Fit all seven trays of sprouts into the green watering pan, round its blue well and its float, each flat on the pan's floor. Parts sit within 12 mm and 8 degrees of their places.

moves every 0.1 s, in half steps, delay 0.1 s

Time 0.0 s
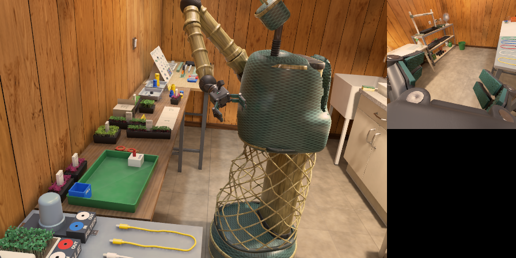C523 R551615577548528417416543466112e497514707

hold
B500500504
B500500515
B500500530
R502502496 B500500544
B500500556
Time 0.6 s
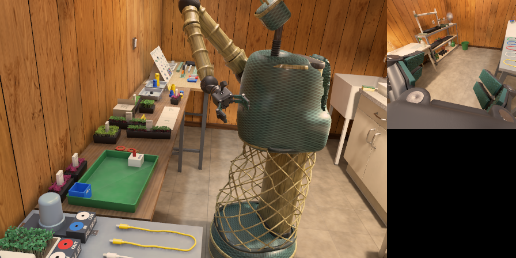C523 R556615573553528420419543460112e495514702

R502500498 B500500564
B500500569
B500500572
B500500571
B500500566
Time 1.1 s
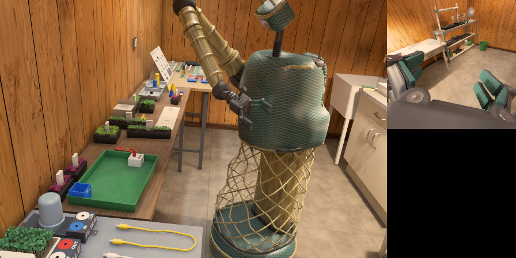C523 R581615560572528436431543441112e489514670

B500500557
B500500546
B500500533
B500500519
hold
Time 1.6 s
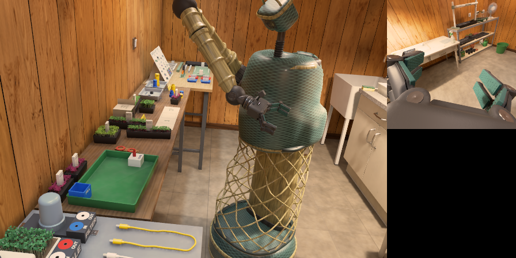C523 R600615555582528450443543430112e490514644

R497498501
R497500501
hold
hold
hold
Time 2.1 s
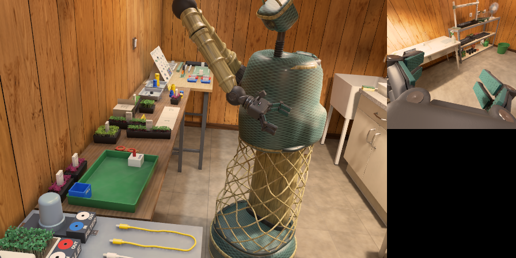C523 R600615555582528450443543430112e490514643

E499500
E484500
E455500
E423500
E400500
E395500
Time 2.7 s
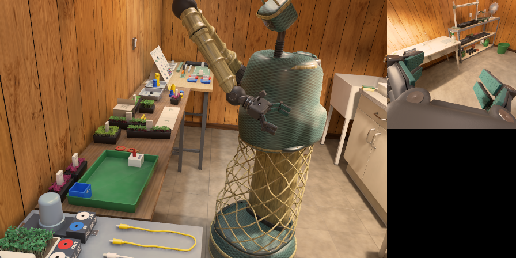C523 R600615555582528450443543430112e490514643

E410500
E441500
hold
hold
hold
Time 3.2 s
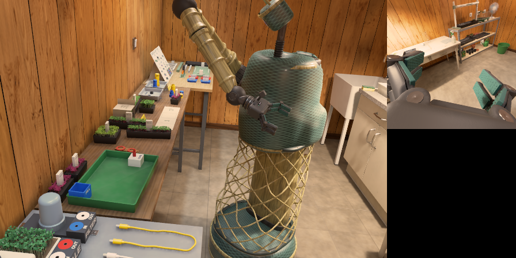C523 R600615555582528450443543430112e490514643

hold
hold
hold
R483502510500502502460
R463506523500504502460
R440508532501504504460
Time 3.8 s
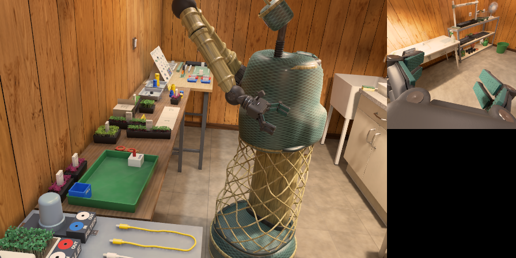C523 R597615556581529450442542430109e490514644

R422510533501506506465e466500573
R410512534501508508500e469496585
R404512535501508508500e472496591
R400512540501510508500e478494594
R399514544501510510500e491488594
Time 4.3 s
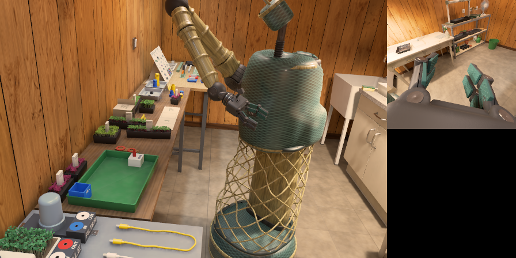C523 R574619566576533444435539435068e480514665

R401514546504512512500e500484593
R403514545504512512500e510480589
R403514547504512512500e517480584
R403514547504512512500e523478580
R404514549504514512500e528476575
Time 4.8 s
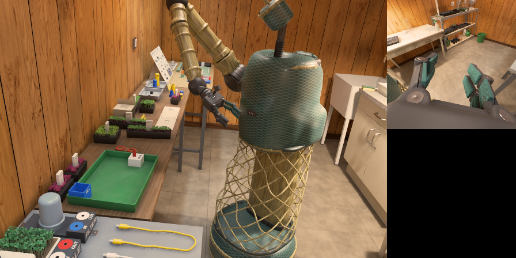C523 R546623579566541437425533443068e480511690

R406516553504514514500
R407516555504514514500
R409514557506514513500
R409514559506514513500
R411516560506516513500e545476548
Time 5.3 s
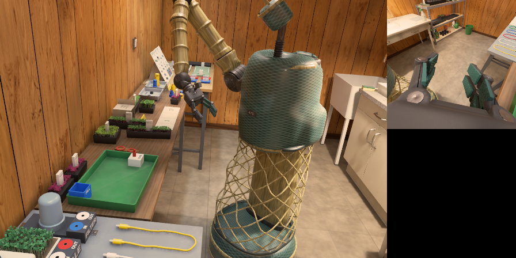C523 R520627595552549431415526454068e487506710

R412516564506516513500e544476542
R412516568508514515500e544476539
R417516570508514515500e541480535
R419516572508516513500e541482533
R419514575508516513500e545472508
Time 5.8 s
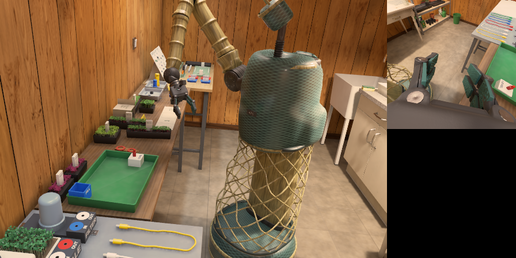C523 R497632613536558427407518468068e497502723

R422516577508516513500e552458469
R424516577508514513500e548458449
R426516579508514511500e536468455
R427516585508514511500e523476465
R429518588510514511500e517478447
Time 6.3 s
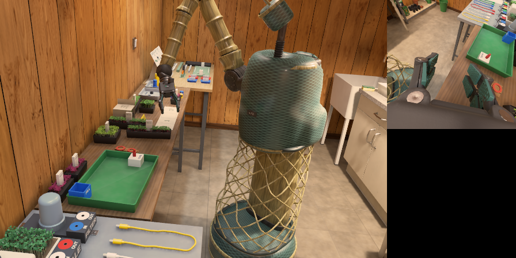C523 R476636635520565427402509482068e508494719

R433518588510514511500e509480418
R437518585507512509500e497488400
R442524577507510509500e475502392
R444532566507510507500e460516394
R452538545505508505500e450528412
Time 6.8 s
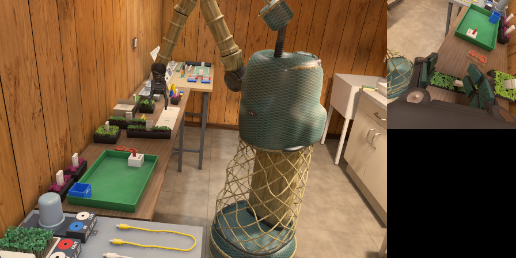C523 R459642658506571429400502493068e507491699

R461538523505506505500e451532434
R473532510e461526465
R484524502e472518490
R492514501e484512500
R496506499
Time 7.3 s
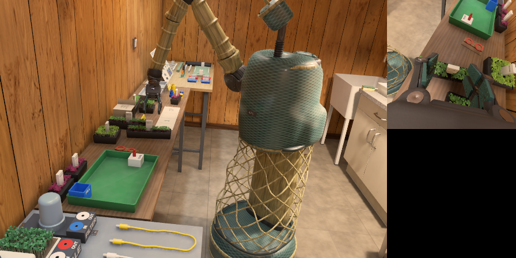C523 R451651663502572431400500497068e495498685

hold
hold
hold
R494512489500498500500
R489524475500496500488
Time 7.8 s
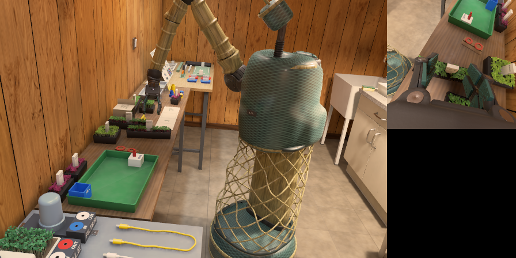C523 R451651663502572431400500497068e494499685

R490536471500494500500
R494540473500494500500
R501538476e467528492
R501534480500498502500e473524494
R502528484
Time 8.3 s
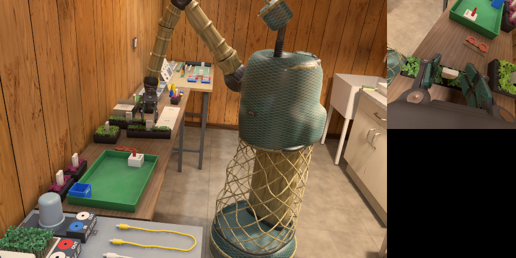C523 R449661655505572431400500492056e486506684

R503520490
R501510496
hold
hold
R502498500500500500473
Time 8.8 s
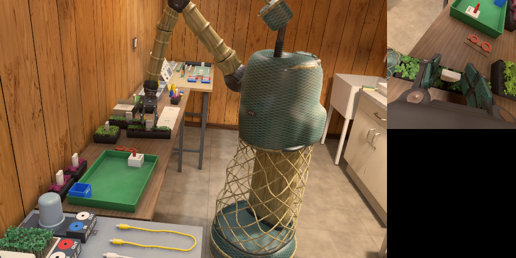C523 R449665653505572431400500492056e482509684

hold
hold
hold
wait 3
R500500498500500500490
hold
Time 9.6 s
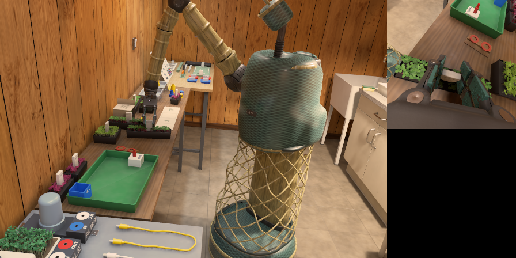C523 R449665654505572431400500492036e482509684

hold
R502500500
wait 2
Re500498518
Re501498554
Re501498581
Re500502591
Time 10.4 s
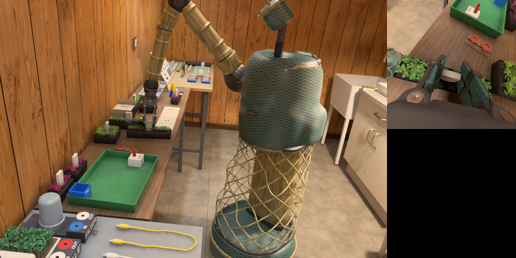C523 R449665653505572431400500492036e482509689

Re500506591
Re502510589
R502500498e503514584
Re503516582
Re503518580
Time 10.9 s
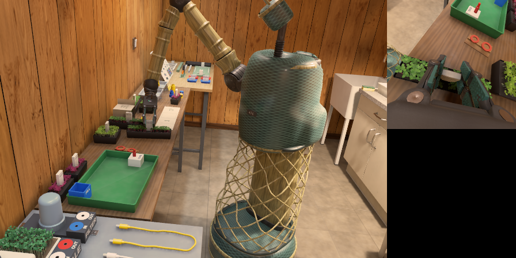C523 R449665653506573431400500492036e483510711

Re502520576
Re503522570
Re505524566
Re505524564
Re504526560
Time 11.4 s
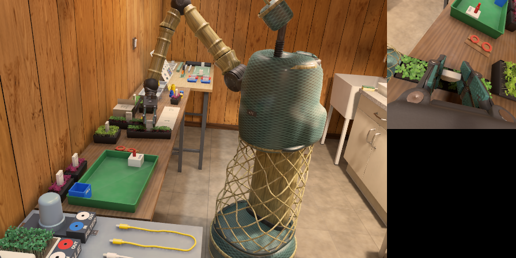C523 R449665653505573431400500492036e484515730

Re504526556
Re503526552
R502492498e507514539
R502476498e518490512
R502454500e534458479
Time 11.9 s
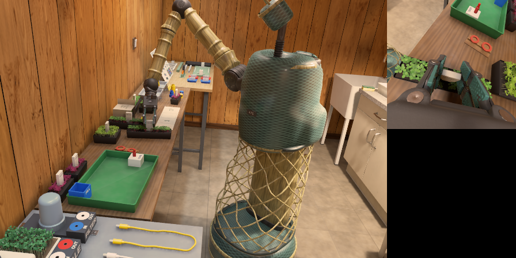C523 R449665653505572431400500492036e485521743

R502430500e549436459
R501414496e558428452
R501404492e568418432
R496404482500502500500e569418410
R486414459500512500500e564432407
